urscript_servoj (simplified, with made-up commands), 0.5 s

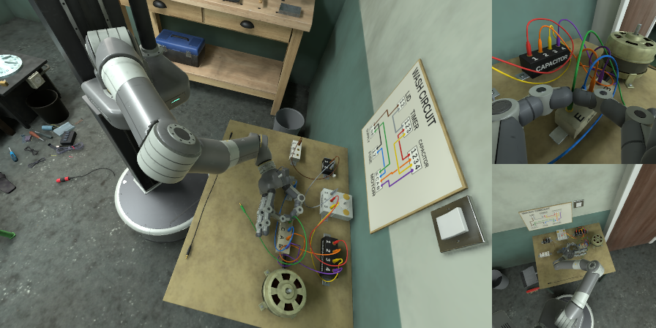R joints 18 85 51 112 60 -127 84, 696 130 64, 92 -32 -23, -32 -95 7, 0, tips 0 -14 158, 30 112 167, 0 7 160, -30 113 166. Torso joints 776. Base. Camera 706 -200 760, -31 45 -84, 71 70 11
servoj([0.3131, 1.4806, 0.8977, 1.9634, 1.0547, -2.2138, 1.4698])
rq_move(255)
set_thumb([0.000, -0.014, 0.158])
set_index([0.030, 0.112, 0.167])
set_middle([0.000, 0.007, 0.160])
set_ring([-0.030, 0.113, 0.166])
set_torso([0.776])
set_base([0.000, 0.000, 0.0000])

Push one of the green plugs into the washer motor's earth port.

servoj([0.3002, 1.5041, 0.8766, 1.9426, 1.0435, -2.2034, 1.4771])
rq_move(254)
set_thumb([0.000, -0.005, 0.154])
set_index([0.030, 0.110, 0.168])
set_middle([0.000, -0.004, 0.153])
set_ring([-0.030, 0.110, 0.168])
set_base([0.000, 0.000, -0.0002])
